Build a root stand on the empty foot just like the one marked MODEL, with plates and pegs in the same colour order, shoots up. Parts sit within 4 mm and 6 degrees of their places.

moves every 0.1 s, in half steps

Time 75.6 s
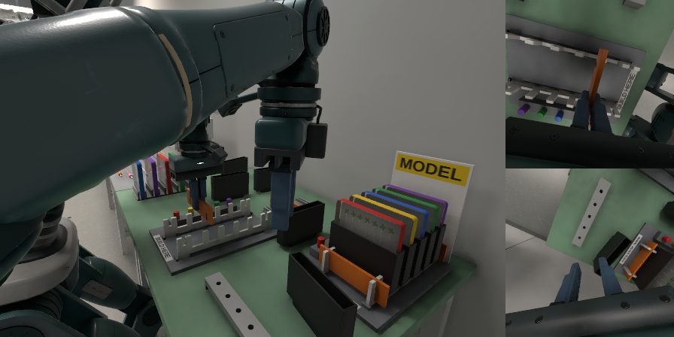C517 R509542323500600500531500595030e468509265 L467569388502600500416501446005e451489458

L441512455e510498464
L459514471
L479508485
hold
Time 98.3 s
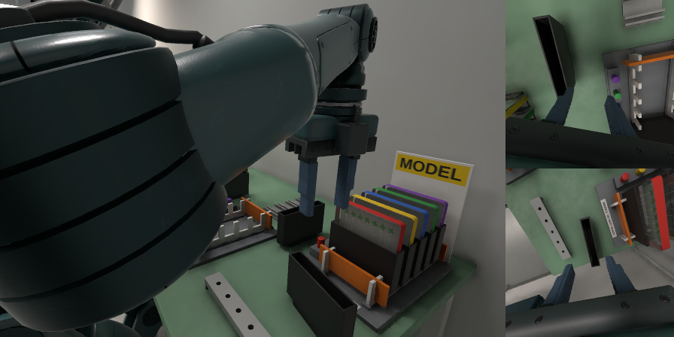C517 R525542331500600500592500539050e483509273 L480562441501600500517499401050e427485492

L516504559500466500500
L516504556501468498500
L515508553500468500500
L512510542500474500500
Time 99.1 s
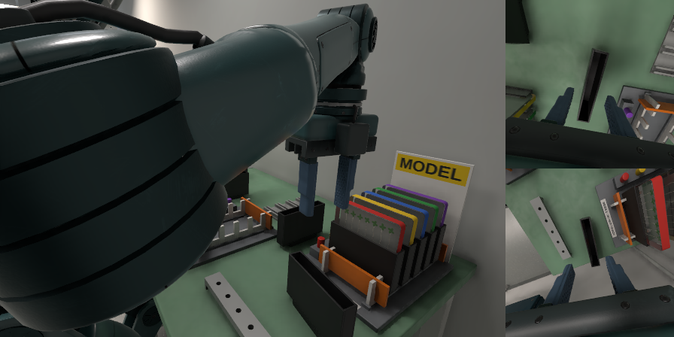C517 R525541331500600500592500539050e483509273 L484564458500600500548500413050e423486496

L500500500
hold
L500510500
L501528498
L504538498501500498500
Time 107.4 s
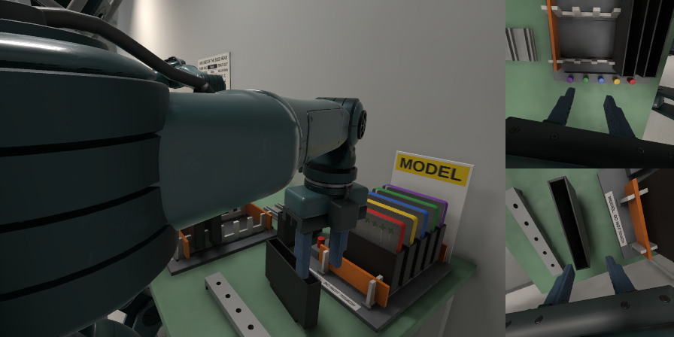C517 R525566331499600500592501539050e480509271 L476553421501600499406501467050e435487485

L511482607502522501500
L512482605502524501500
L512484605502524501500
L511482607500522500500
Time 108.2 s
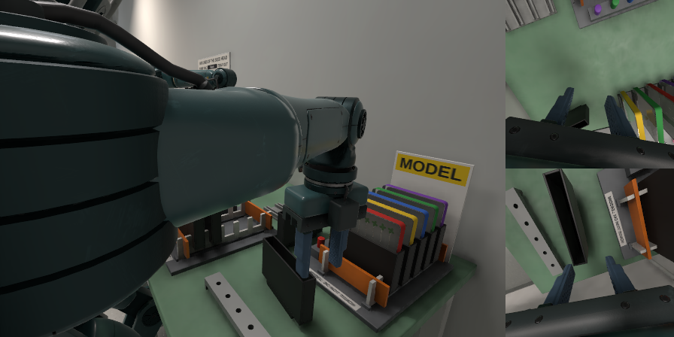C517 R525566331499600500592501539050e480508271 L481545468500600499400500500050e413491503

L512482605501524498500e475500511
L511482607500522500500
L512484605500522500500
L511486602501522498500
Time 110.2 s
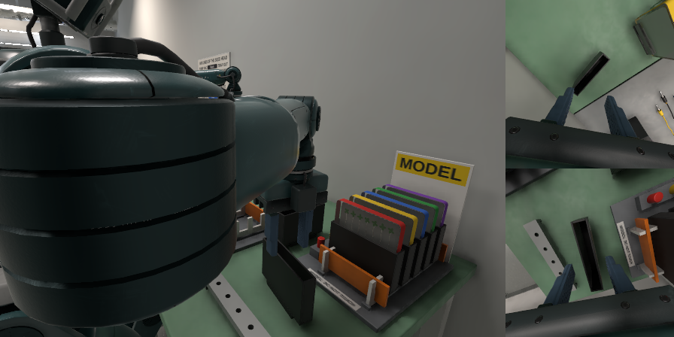C517 R515566344500600500592500539050e486510275 L486540509501600500405501531050e410493505

hold
hold
R500518500
R500536500
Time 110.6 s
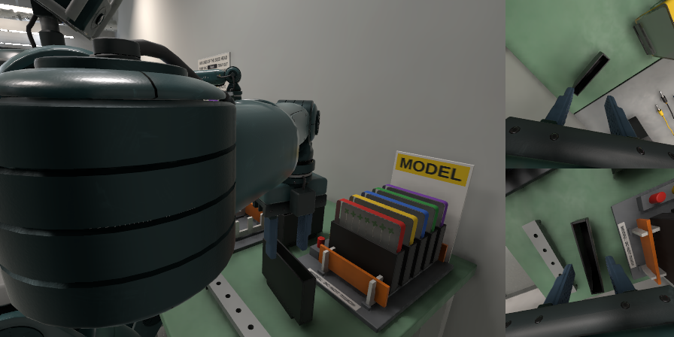C517 R514568344499600500592501539050e486510275 L486540509501600500405501531050e410493505

R500540500
R500536500501500498487
R500524500
R500512500
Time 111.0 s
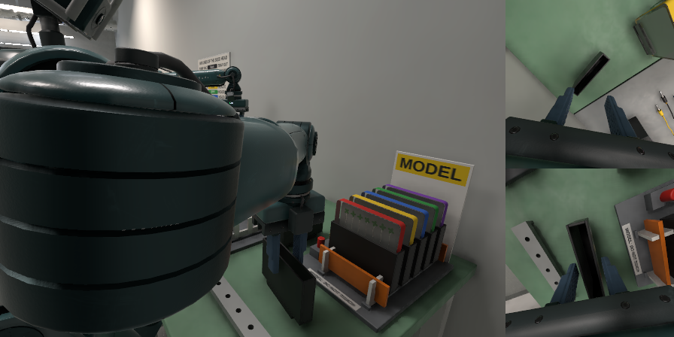C517 R514575344500600500592500539037e486511275 L486540509501600500405501531050e410493505

hold
hold
R500500500500500500463
hold
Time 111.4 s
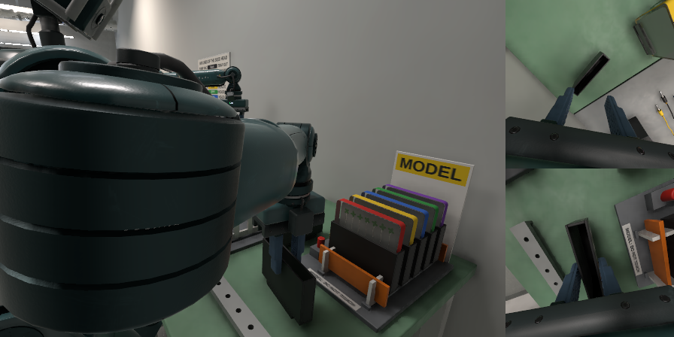C517 R515575344500600500592500539025e486511275 L486540509501600500405501531050e410493505

hold
hold
R500496500
R500486500
R500474500
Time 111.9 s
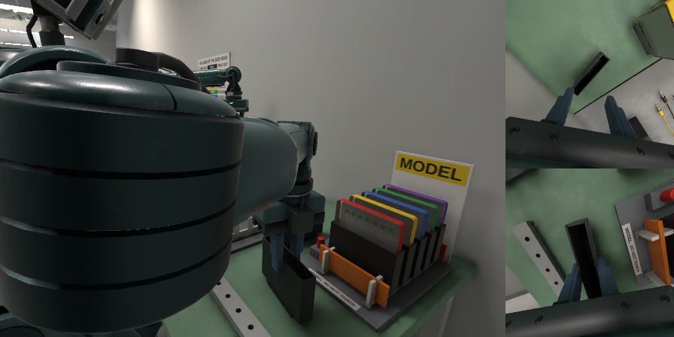C517 R515574344500600500592500539024e486511275 L486540509501600500405501531050e410493505

R499466502
R497460505
R486450520500498500500
R472446539500496500500
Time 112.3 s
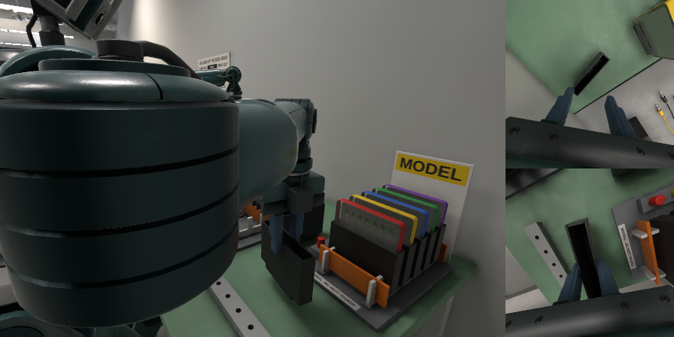C517 R513565346500600500592500540024e487511275 L486540509501600500405501531050e410493505

R460456563498494499500e548500540 Le500500500
R452470576500492500500
R448480583500492500500
R444486583499492502500
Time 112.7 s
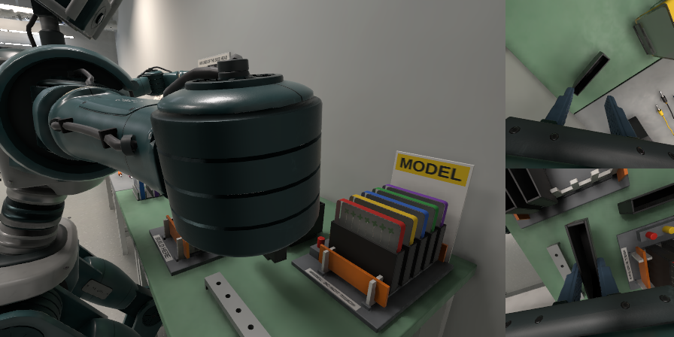C517 R503558361501600500590499544024e499511287 L486540509501600500405501531050e410493505

R445488584500492500500
R445488584502492501500e559496596
R444488583502492501500e553492603
R446490582500492500500e546494611
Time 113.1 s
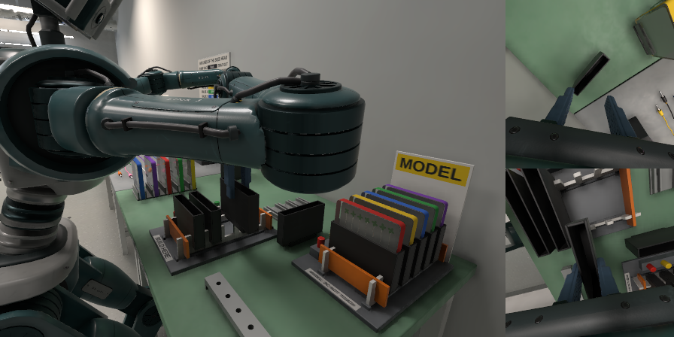C517 R491555379501600499587499550024e513510309 L486540509501600500405501531050e410493505

R447498580500492500500e534496611
R452506574502492501500
R465516551
R481524528
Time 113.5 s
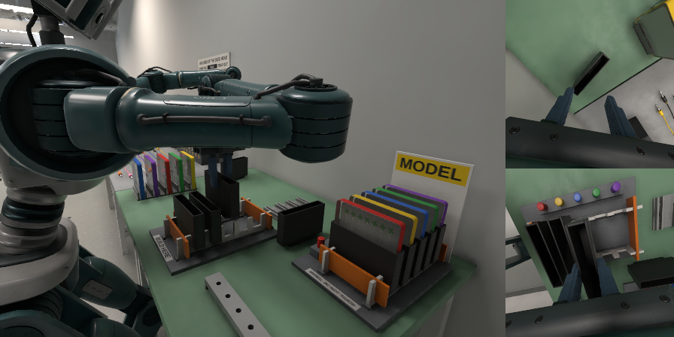C517 R482556394501600499584499554024e518511330 L486540509501600500405501531050e410493505

R493518512
hold
R500500500500498500500
hold
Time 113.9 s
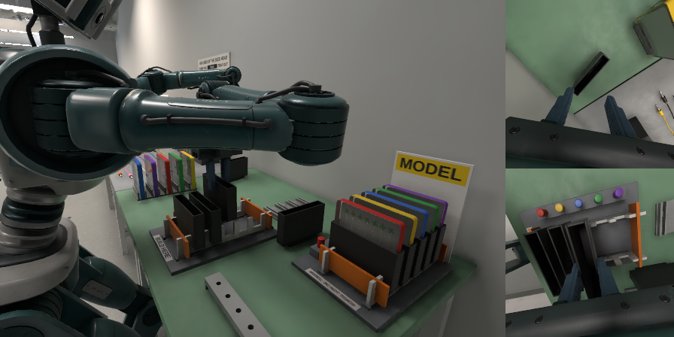C517 R481559396501600500584499555024e518512332 L486540509501600500405501531050e410493505

hold
R500502500
R500508500
R498512499
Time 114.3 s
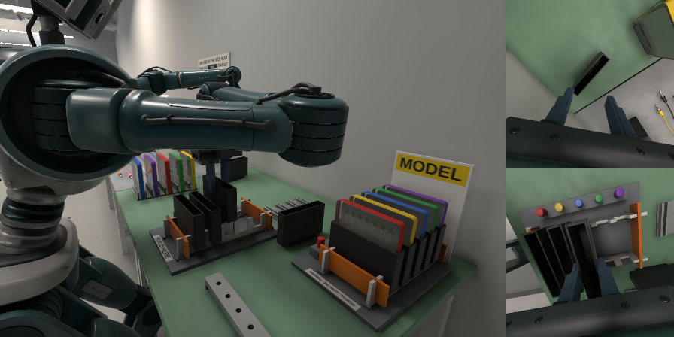C517 R480560396501600500584499555024e518512332 L486540509501600500405501531050e410493505

R500514500
R500514500
R500514500
R500518500
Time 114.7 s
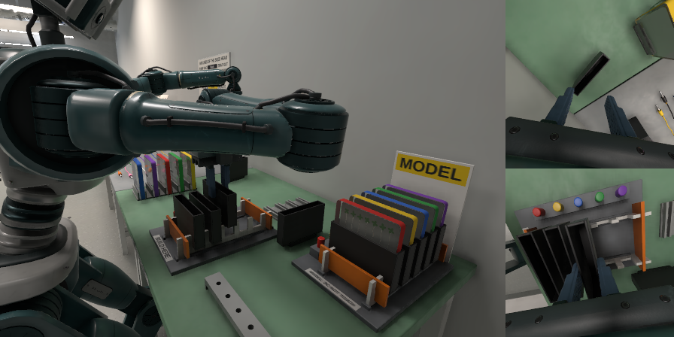C517 R480563396501600500584499555024e518514332 L486540509501600500405501531050e410493505

R500520500
R501520498
R501518498
R500516500
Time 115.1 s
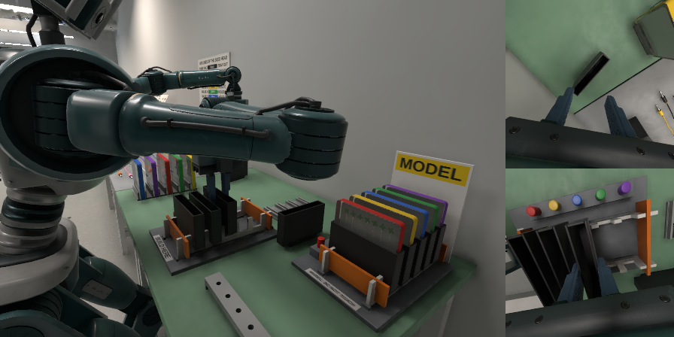C517 R481568396501600500584499555024e518517331 L486540509501600500405501531050e410493505

R500512500
R500506500
hold
hold
R500504500
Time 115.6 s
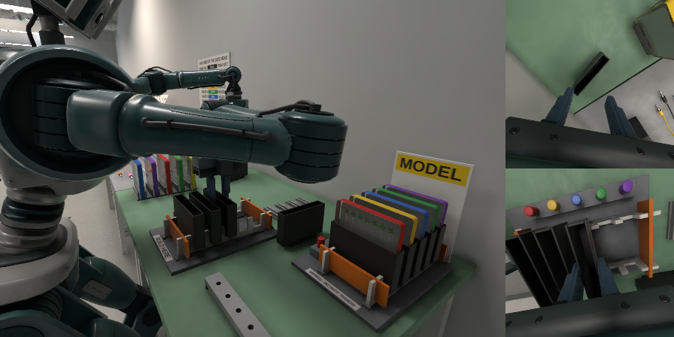C517 R480569396501600500584499555024e518518331 L486540509501600500405501531050e410493505

R500508500500500500514
R502506501500500500506
hold
R500500500
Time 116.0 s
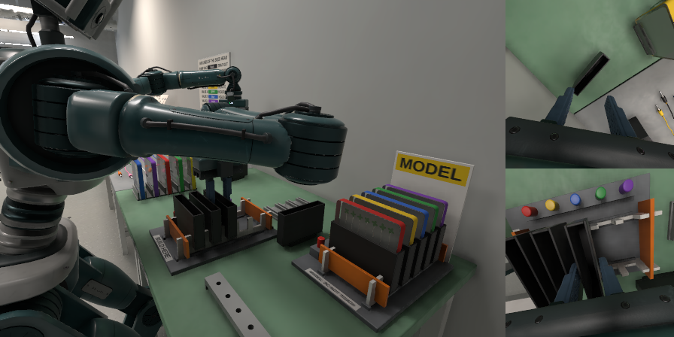C517 R481570396501600500584499555030e518518331 L486540509501600500405501531050e410493505

R498496499
R498480499
R500462500
R500454500
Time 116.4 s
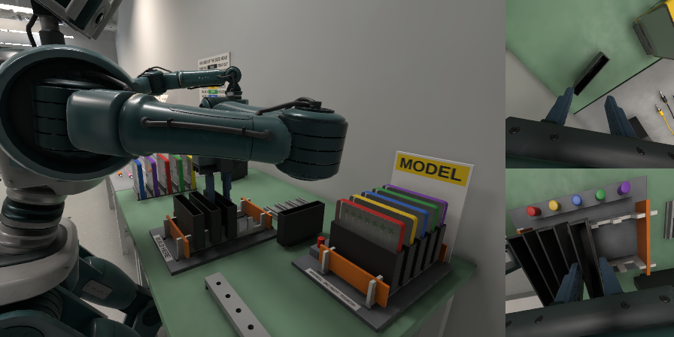C517 R481566396501600500584499555030e518516331 L486540509501600500405501531050e410493505

R504456500500504500500
R514472499500514500500
R529490499500526500500
R537500496500532500500
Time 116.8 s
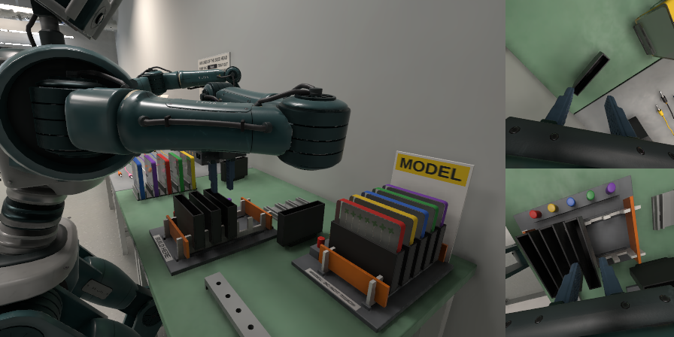C517 R484559396501600500589499546030e518513330 L486540509501600500405501531050e410493505

R541502497500536500520
R541504497500536500500
R541504497500536500500
R541504497500536500500e497494482
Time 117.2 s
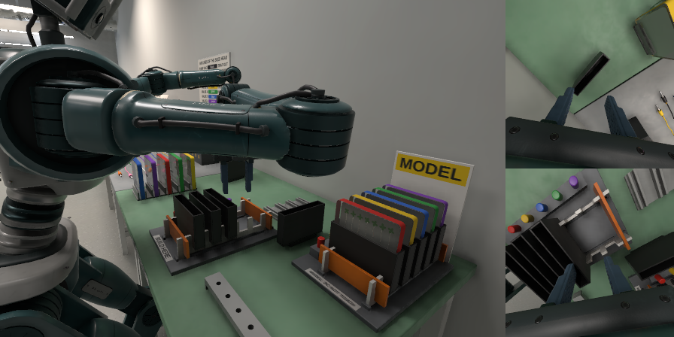C517 R493560395501600500598499520050e517513325 L486540509501600500405501531050e410493505

R541504497500538500500
R541502497500538500500
R541502497500536500500 L500498500
R541504497500536500500
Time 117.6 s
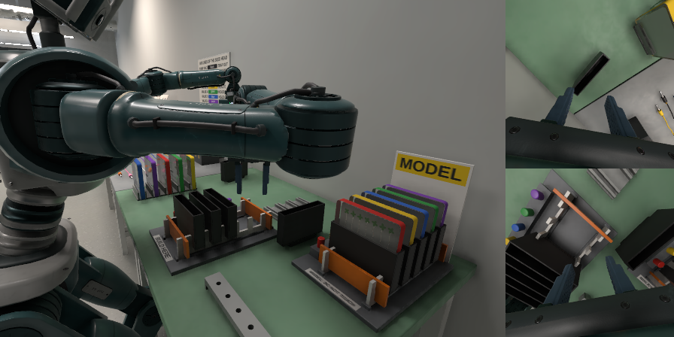C517 R502561394500600500600500492050e517513321 L486540509501600500405501531050e410494505

R540504498500536500500
R541504497500536500500
R541504497498536499500
R541504497498538499500
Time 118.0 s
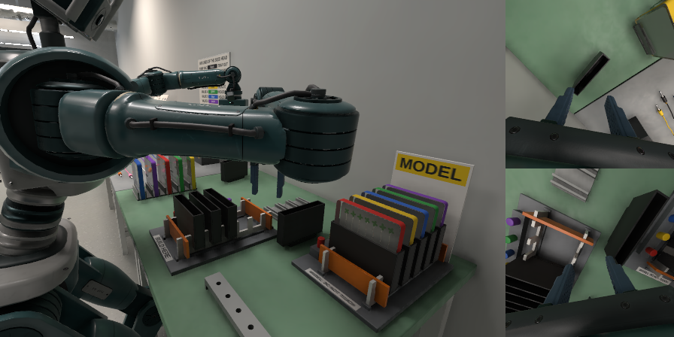C517 R511562394500600499593500464050e516513319 L486540509501600500405501531050e410494505

R540504498500536500500
R541502497501536498500
R541502497501536498500
R541504497500536500500
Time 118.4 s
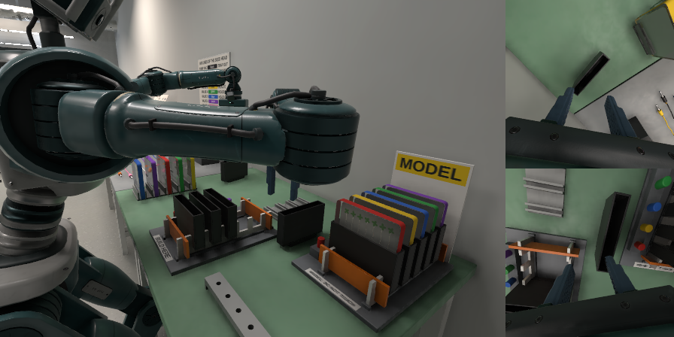C517 R520562393500600499580499440050e516514319 L486540509501600500405501531050e410494505

R541504497500536500500
R539504497500536500500
R536506498500534500500
R529510499500526500500
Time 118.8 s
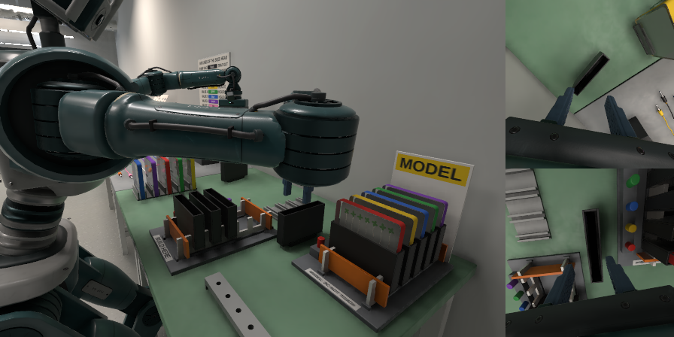C517 R529563392500600499561500420050e516514319 L486540509501600500405501531050e410494505

R522514499500518500500
R510510499
hold
R500500500501500498500
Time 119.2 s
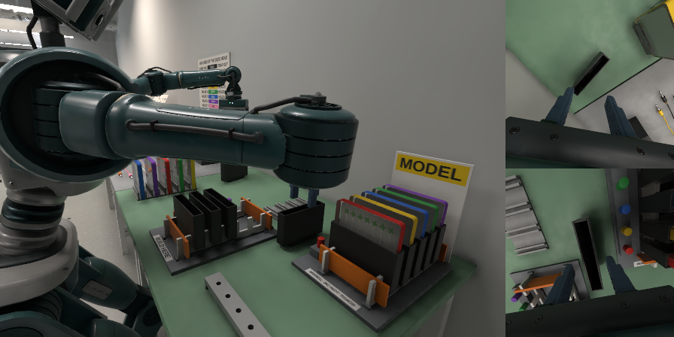C517 R532565392500600499554500416050e516515319 L486540509501600500405501531050e410494505

hold
R500502500
R500518500498502499500
R501536498e498508499
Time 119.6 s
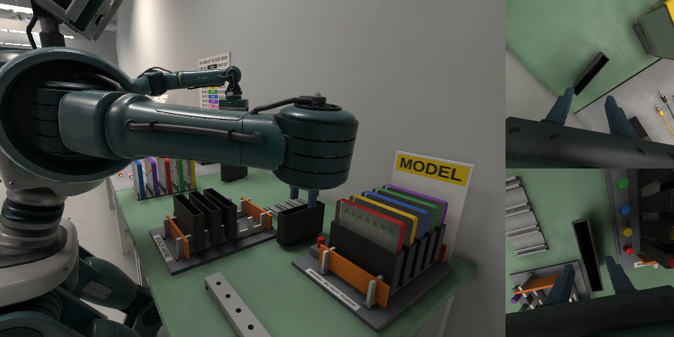C517 R532567392501600499553499415050e516516319 L486540509501600500405501531050e410494505

R501540498499502497500e498510499
R501536498501502498487e499506497
R500526500e500506500
R502510501e500502500
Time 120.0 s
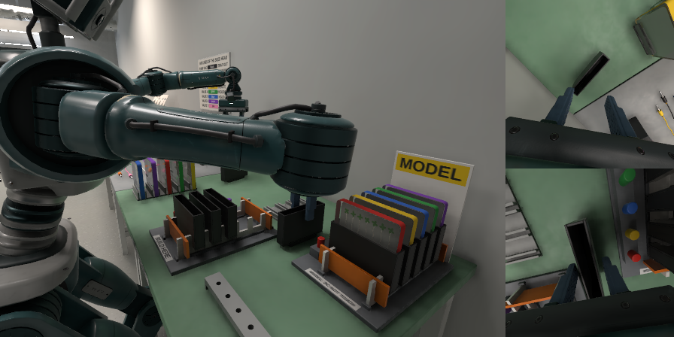C517 R532574392501600499552499415037e516517319 L486540509501600500405501531050e410494505

Re500502500
hold
R500500500500500500463
hold
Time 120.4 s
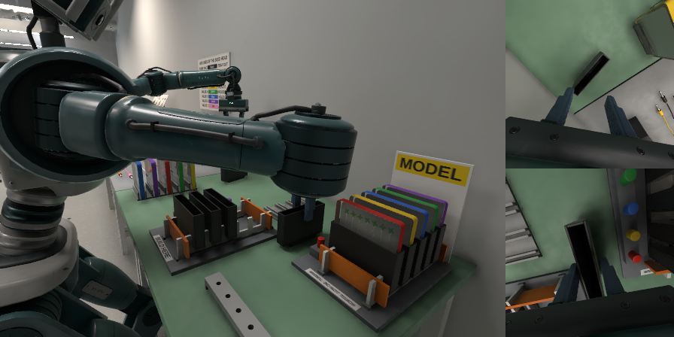C517 R532575392501600499552499415029e516518319 L486540509501600500405501531050e410494505

R500500500
hold
R500498500
R500486500
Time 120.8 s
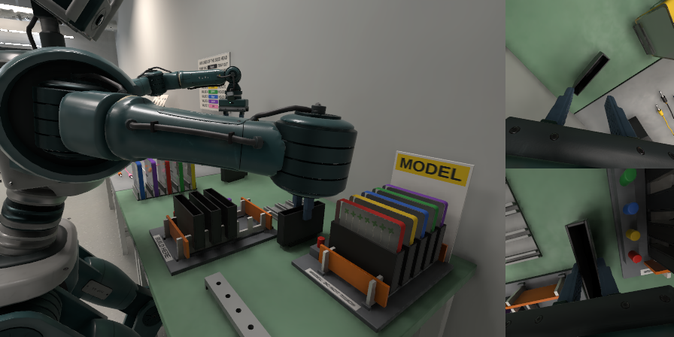C517 R532575392501600499552499415024e516518319 L486540509501600500405501531050e410494505

R500472500
R500462500
R497456501500498500500
R490442501500490500500
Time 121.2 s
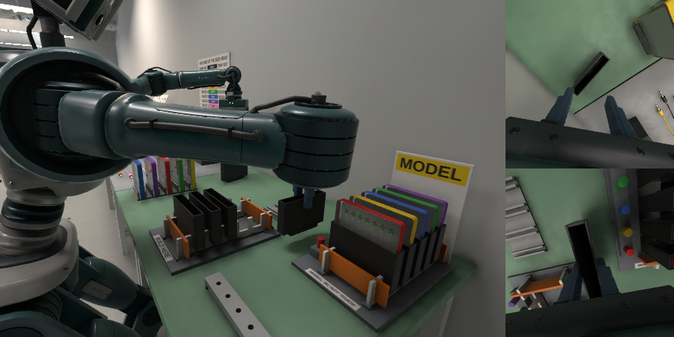C517 R532566392501600500554499416024e516515319 L486540509501600500405501531050e410494505

R484432504500482500500
R475446506500474500500
R470472508499468502500
R468490507499466502500
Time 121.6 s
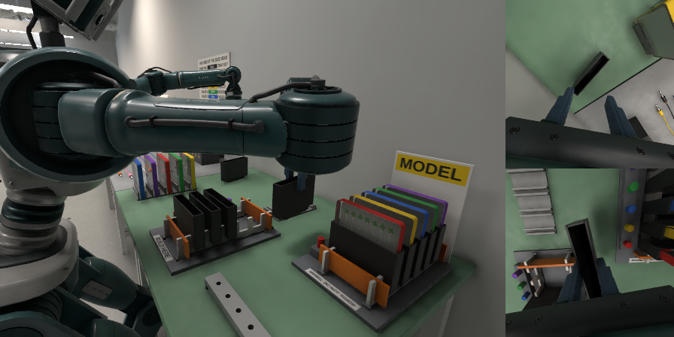C517 R526556393501600499570499429024e516511320 L486540509501600500405501531050e410494505

R468498507500464500500
R466500506500464500500
R467500508500466500500
R467500508500466500500
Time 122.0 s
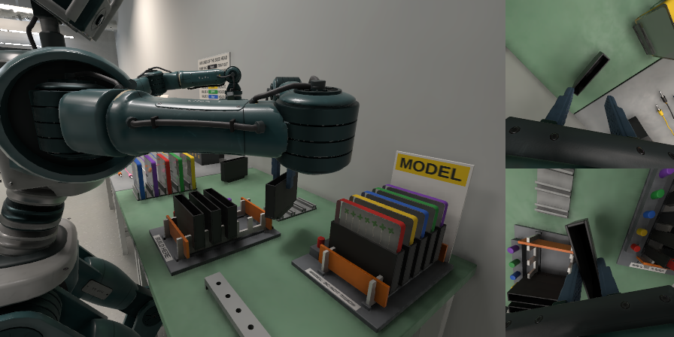C517 R519556395501600499586498450024e517511321 L486540509501600500405501531050e410494505

R468500507500466500500
R466500506499466502500
R465500507501464503500
R467500508502464501500
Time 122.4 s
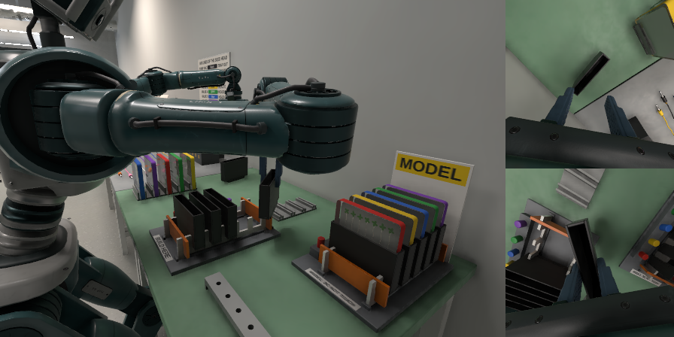C517 R511556396501600500597499475024e517512322 L486540509501600500405501531050e410494505

R468500507500466500500
R468500507500466500500
R468500507500466500500e502494513
R467500508500466500500
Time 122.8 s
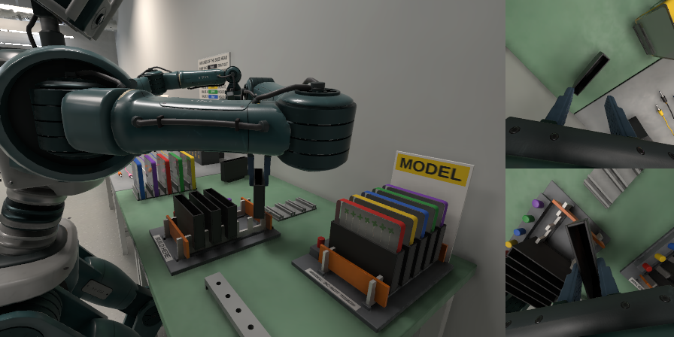C517 R504556398501600500600499501024e517511324 L486540509501600500405501531050e410493505

R467500508500466500500
R466502506500464500500
R468500507500464500500
R467500508500466500500
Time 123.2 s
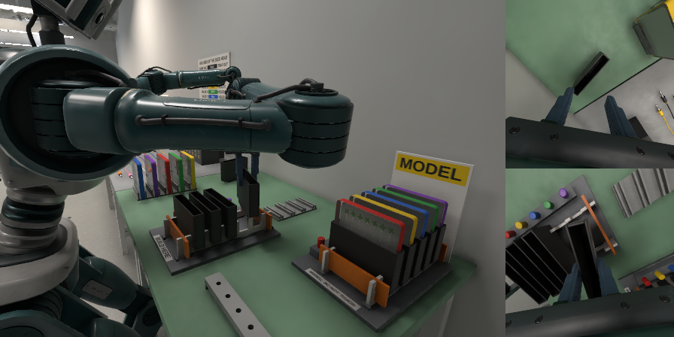C517 R497557399501600500596499528024e518512328 L486540509501600500405501531050e410493505

R467500508500466500500
R468502507500466500500
R471504506500470500500
R476508505500476500500
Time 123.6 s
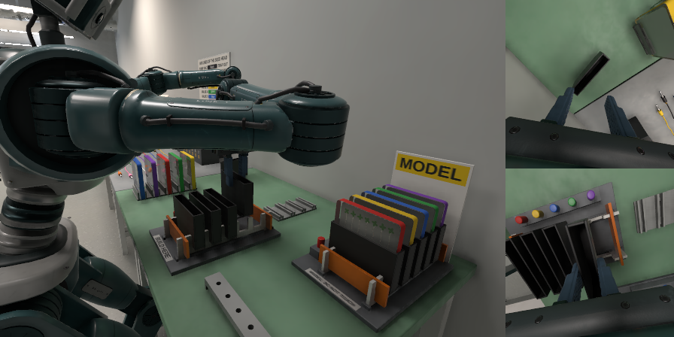C517 R490558401501600500587499550024e518512332 L486540509501600500405501531050e410493505

R485510502500484500500
R492506502499492502500
R497502501
R500500500500500500500
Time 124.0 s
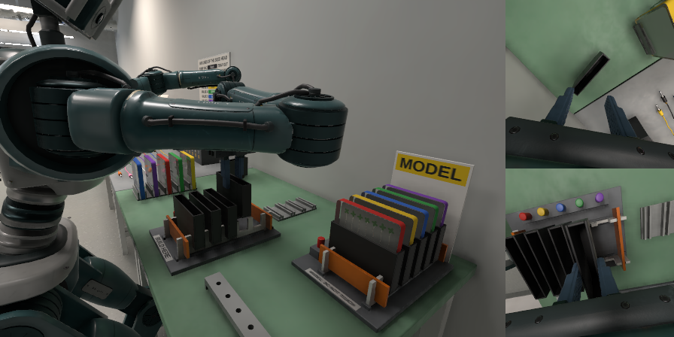C517 R489559401501600500584500555024e518513333 L486540509501600500405501531050e410493505

hold
R500500500
R501502498
R503506499500502500500
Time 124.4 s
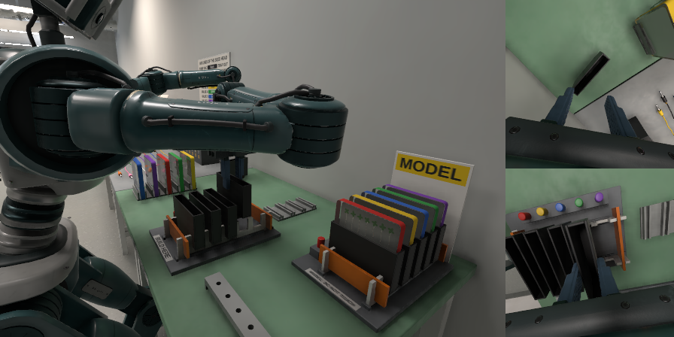C517 R489559401501600500584499555024e518513333 L486540509501600500405501531050e410493505

R503510499
R500514500
R500514500
R500514500
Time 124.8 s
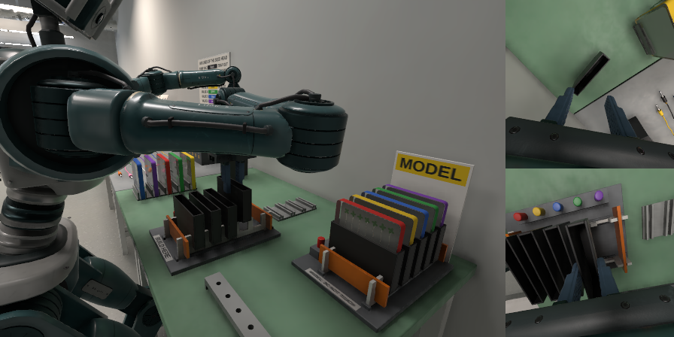C517 R489562401501600500584499554024e518515333 L486540509501600500405501531050e410493505

R500516500
R500520500
R500520500
R500518500
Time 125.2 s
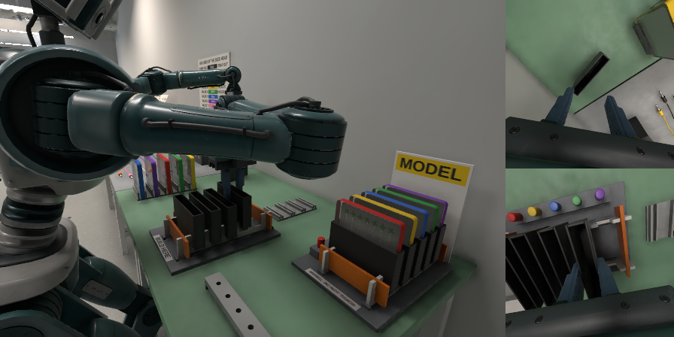C517 R489567401501600500584499554024e518517332 L486540509501600500405501531050e410493505

R502516501
R502514501
hold
R501502498
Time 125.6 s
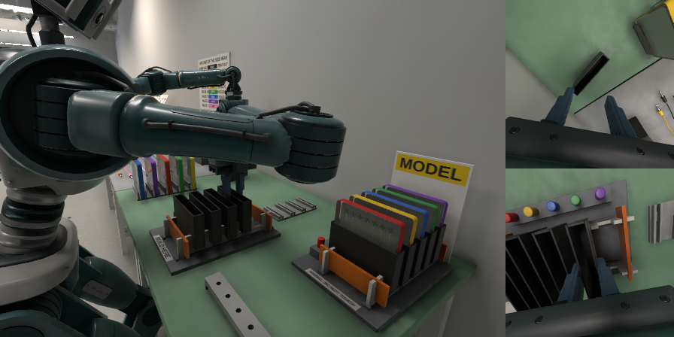C517 R489569401500600500584500554024e518518332 L486540509501600500405501531050e410493505

hold
hold
R501502498
R501506498498500499515
R501506498498500499506
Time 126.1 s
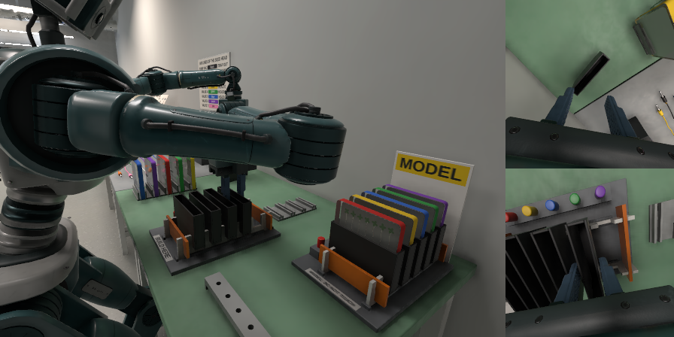C517 R489570401501600500584499554035e518519332 L486540509501600500405501531050e410493505

R500500500 L500502500
R499482502 L500508500500506500500
R499464502 L500518500500516500500
R500454500 L500534500500524500500
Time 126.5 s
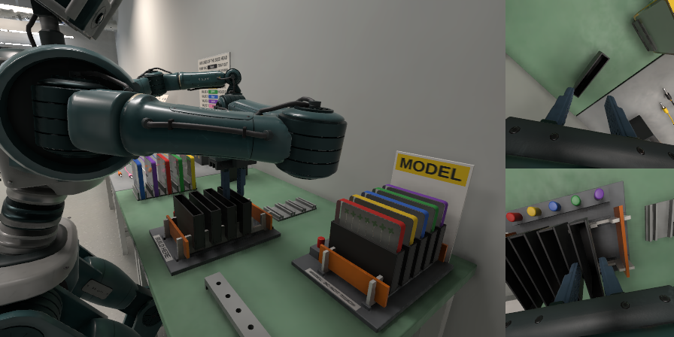C517 R489565401501600500584499554030e518517332 L486543509501600500408501538050e410494505

R501454494e502470492 L500548500500528500500
R508462467 L500554500500532500500
R516470438 L500556500500534500500
R523476414 L499556497500532500500
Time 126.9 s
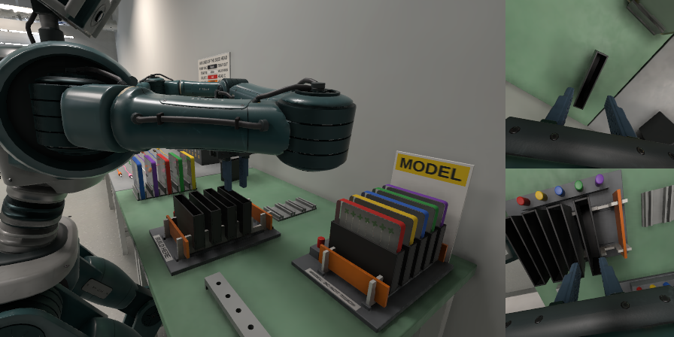C517 R492557392501600500584499554030e517512325 L486555509501600500420501560050e410499506

R527474404500500500510 L500554500500528500500
R527474400 L499546502500522500500
R527476400 L500536500500514500500
R527476400 L500520500500508500500
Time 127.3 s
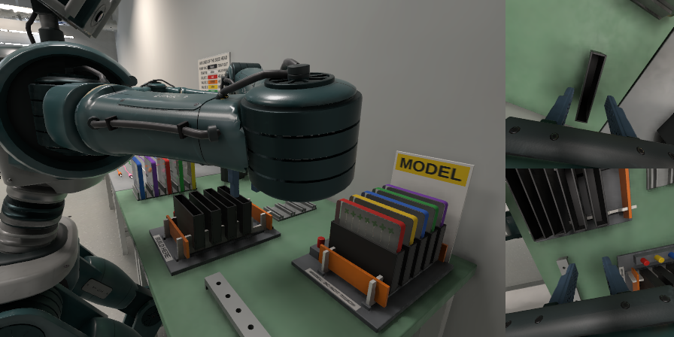C517 R498551370501600500584499554040e508510299 L486564509500600500429500571050e410504507

R526474401
R525474399
R525474399
R527474400e414502430
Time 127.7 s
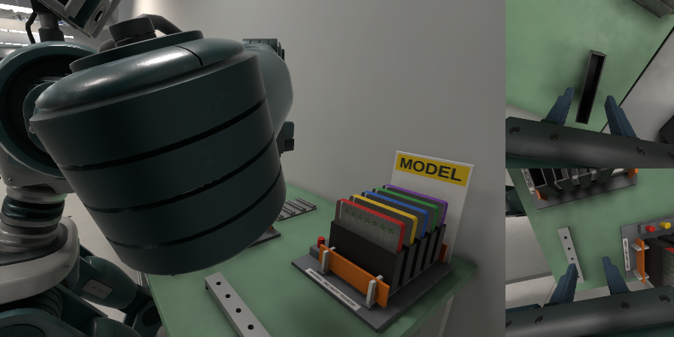C517 R503546348501600500584499554040e490508278 L486564509501600500430501571050e410504507

R526476401e416506441 Le500496500
R525478403e421506453
R524480409e431504464
R519490430
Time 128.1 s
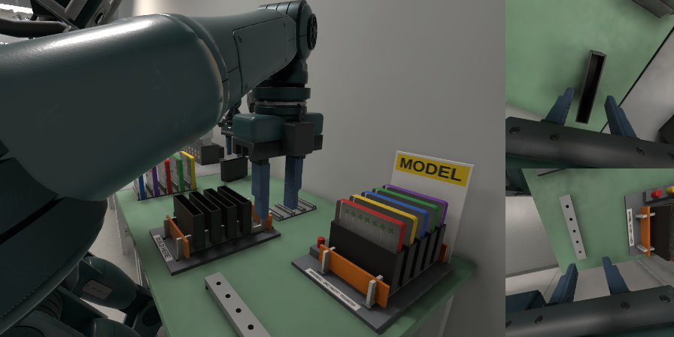C517 R508541328501600501584499554040e473509267 L486564509501600500430501571050e410504507

R513500452
R506502474
hold
hold
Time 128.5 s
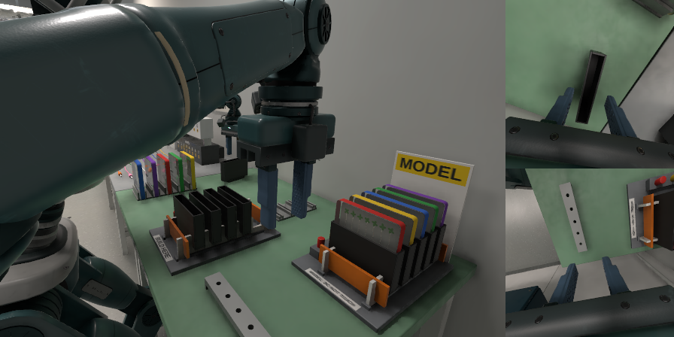C517 R510541323501600500584499554040e468509265 L486564509501600500430501571050e410504507

hold
hold
L502518501
L505536503501498498500
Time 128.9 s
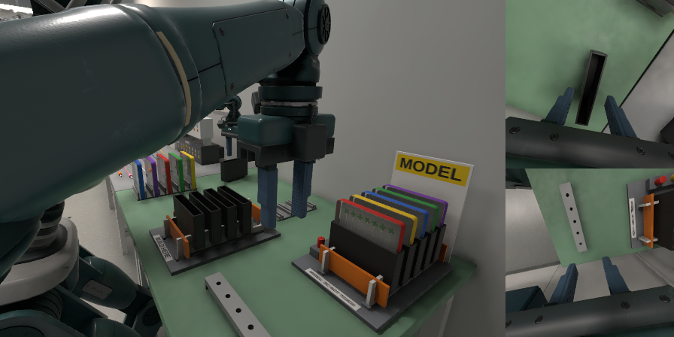C517 R510541323501600500584499554040e468509265 L486567509501600500430501571050e410504507

L503542502
L502538501500500500487
L500526500
L501512498
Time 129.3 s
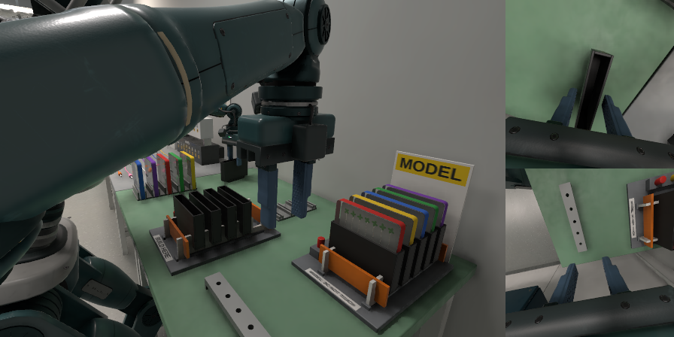C517 R510541323501600500584500554040e468509265 L486574510501600500429501571037e411508506

L500502500
L500500500
L500500500500500500463
hold
